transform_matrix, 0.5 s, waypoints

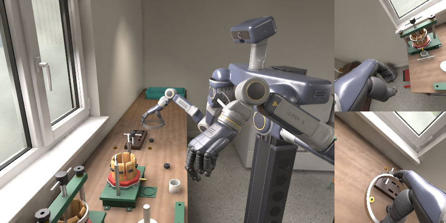R 390 -538 187, 2 0 -100, 97 -26 1, 96, tips 17 -25 117, 22 116 118, 4 116 120, -12 114 118, -28 109 99. L 396 379 404, 0 0 -100, -98 -17 0, 16, tips 15 -31 125, 24 -63 125, 6 -63 125, -10 -41 66, -21 -39 60. Base. Camera 590 855 735, -20 -93 -31, -98 21 1
right matrix: 0.255 0.967 0.015 0.390 0.967 -0.255 0.005 -0.538 0.008 0.014 -1.000 0.187; gripper: 0.096; thumb: 0.017 -0.025 0.117; index: 0.022 0.116 0.118; middle: 0.004 0.116 0.120; ring: -0.012 0.114 0.118; little: -0.028 0.109 0.099
left matrix: 0.174 -0.985 0.003 0.396 -0.985 -0.174 0.003 0.379 -0.002 -0.003 -1.000 0.404; gripper: 0.016; thumb: 0.015 -0.031 0.125; index: 0.024 -0.063 0.125; middle: 0.006 -0.063 0.125; ring: -0.010 -0.041 0.066; little: -0.021 -0.039 0.060
base: 0.000 0.000 0.000

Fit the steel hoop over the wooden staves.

right matrix: 0.218 0.976 0.005 0.438 0.976 -0.218 0.016 -0.435 0.017 0.001 -1.000 0.240; thumb: 0.010 -0.015 0.120; index: 0.020 0.096 0.124; middle: 0.005 0.101 0.123; ring: -0.011 0.102 0.122; little: -0.028 0.110 0.099
left matrix: 0.173 -0.985 0.002 0.396 -0.985 -0.173 0.001 0.379 -0.001 -0.003 -1.000 0.404; gripper: 0.017; thumb: 0.015 -0.032 0.125; little: -0.021 -0.039 0.059
